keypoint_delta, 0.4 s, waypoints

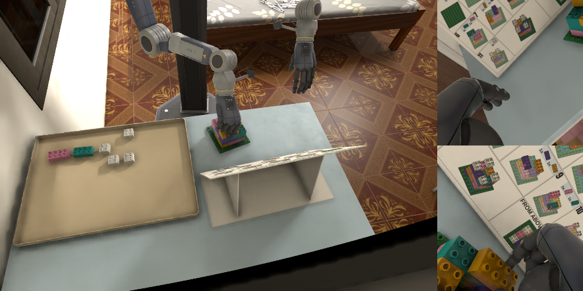R 52 749 551, -20 98 -8, 40 1 -91, 14, tips 16 26 124, 16 66 125, 6 45 62, -10 43 56, -22 42 51. L 311 704 768, 0 100 0, -3 0 100, 96, tips 15 12 123, 21 -106 124, 4 -106 125, -12 -107 122, -28 -104 102. Base. Camera 836, 3 84 55, 100 -4 0

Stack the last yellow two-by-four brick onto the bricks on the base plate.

R500503500497500505501501497t500497500i500503500m500500500r500500500l501499501 L500500500500500500500500500t500500500i500500500m500500500r500500500 B500500500
